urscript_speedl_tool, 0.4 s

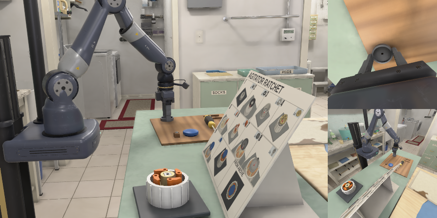R 2 366 1383, 0 100 0, 20 0 -98, 56. Base. Camera 1269, -1 23 97, 100 3 0

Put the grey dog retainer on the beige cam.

speedl(in_tool([0.002, 0.001, -0.080, 0.00, 0.00, 0.00]), a=5)
rq_move(147)
set_base([0.000, 0.000, 0.000])
